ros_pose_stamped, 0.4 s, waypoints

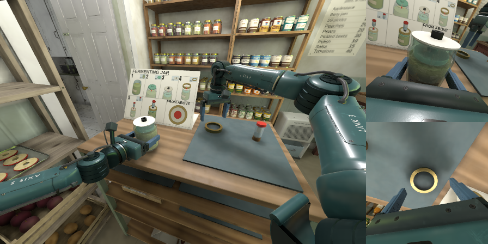R 526 -385 81, 1 1 -100, 11 99 1, 110. L 543 -73 54, 65 -75 -15, -75 -66 -1, 87. Base. Head -24 29. Camera 112 -38 343, 79 -36 -49, -41 -91 0
right_pose: {position: {x: 0.5262, y: -0.3853, z: 0.0806}, orientation: {x: 0.055, y: 0.998, z: 0.006, w: 0.004}}
right_gripper: {position: 0.1099}
left_pose: {position: {x: 0.5434, y: -0.0729, z: 0.0539}, orientation: {x: 0.689, y: -0.316, z: 0.594, w: 0.269}}
left_gripper: {position: 0.0867}
base: {forward: 0.0000, left: 0.0000, turn_left: 0.000}
head: {pan: -0.425, tilt: 0.510}

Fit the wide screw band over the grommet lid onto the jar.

right_pose: {position: {x: 0.5288, y: -0.3984, z: 0.0744}, orientation: {x: 0.055, y: 0.998, z: 0.005, w: 0.005}}
left_pose: {position: {x: 0.5435, y: -0.0733, z: 0.0539}, orientation: {x: 0.689, y: -0.319, z: 0.594, w: 0.266}}
left_gripper: {position: 0.0768}
base: {forward: -0.0002, left: 0.0000, turn_left: 0.000}
head: {pan: -0.423, tilt: 0.510}
